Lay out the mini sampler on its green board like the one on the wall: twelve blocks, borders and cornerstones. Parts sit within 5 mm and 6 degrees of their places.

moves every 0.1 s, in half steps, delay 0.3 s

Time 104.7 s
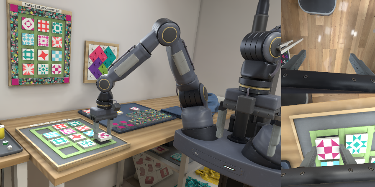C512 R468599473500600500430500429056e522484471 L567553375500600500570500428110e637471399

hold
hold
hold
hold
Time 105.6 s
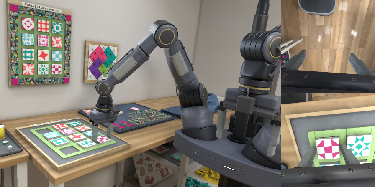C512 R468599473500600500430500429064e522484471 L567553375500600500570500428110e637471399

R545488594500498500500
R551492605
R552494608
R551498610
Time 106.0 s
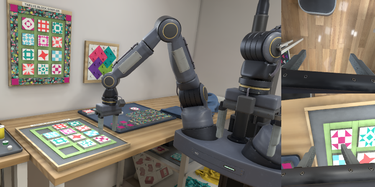C512 R475595487500600500430500428053e526478482 L567553375500600500570500428110e637471399

R552500608500498500500
R552504608
R549508604
R544512593
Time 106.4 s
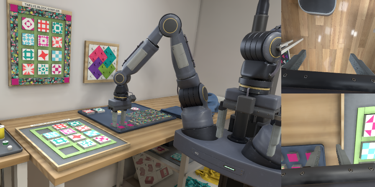C512 R485595510500600500431500428039e530474497 L567553375500600500570500428110e637471399

R537516578
R528518556
R520520537
R511514519
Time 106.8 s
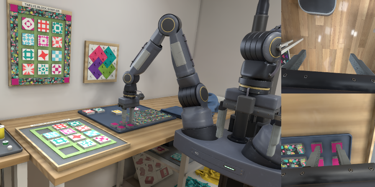C512 R494598529500600499431499427039e531473508 L567553375500600500570500428110e637471399

hold
R502498501502498501500
hold
R502498501500500500500
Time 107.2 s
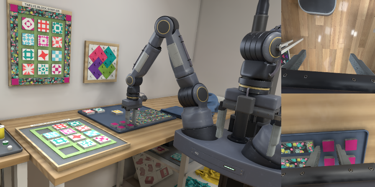C512 R496601534500600500431500427039e528475509 L567553375500600500570500428110e637471399

hold
hold
R502504501500504500500
R502510501500508500500
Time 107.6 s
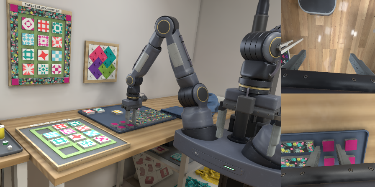C512 R496600534500600500432500427039e528475509 L567553375500600500570500428110e637471399

R501512503
R502512501
R502514501
R503516499
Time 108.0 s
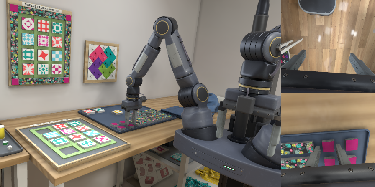C512 R496602534500600500429500429039e526476509 L567553375500600500570500428110e637471399

R502510501
hold
hold
R502498501499500502487
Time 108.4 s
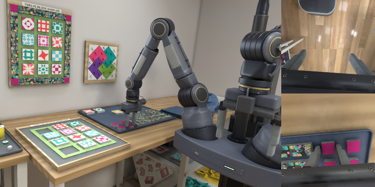C512 R496605534500600500429500429039e523477509 L567553375500600500570500428110e637471399

hold
hold
hold
hold
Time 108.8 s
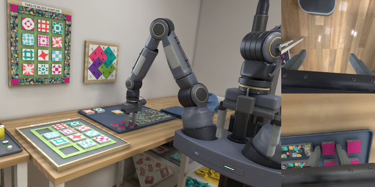C512 R496605534500600500429499429034e523477509 L567553375500600500570500428110e637471399

hold
R502480501
R502462496
R500458478500500500500e543476485
R498466454
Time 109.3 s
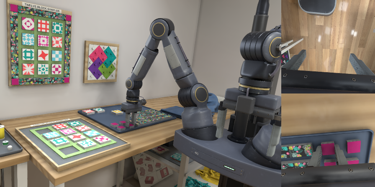C512 R496604534500600500429500429031e524477509 L567553375500600500570500428110e637471399

R494474426
R491480409
R492486398
R490490393
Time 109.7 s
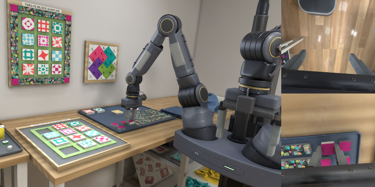C512 R495597525500600500429500429031e533472506 L567553375500600500570500428110e637471399

R491494391500498500500
R490498393
R491502391
R490504397
